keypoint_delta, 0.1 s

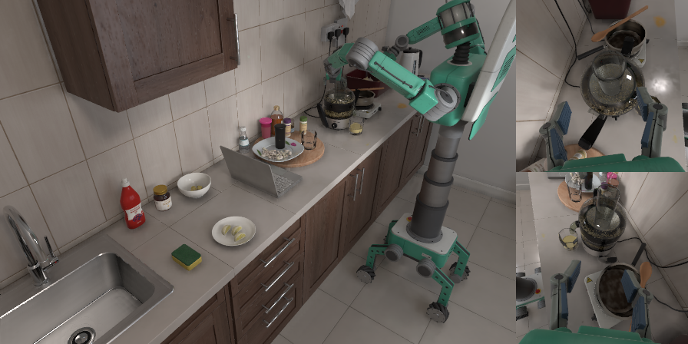R 652 694 2108, -68 68 -26, -36 -1 93, 65. L 397 697 1957, 22 74 64, 95 -1 -32, 96. Base. Camera 1875, -2 54 84, 100 4 0

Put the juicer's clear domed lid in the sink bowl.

R536486489485500515503501521 L535487507484501522466500490 B500500500
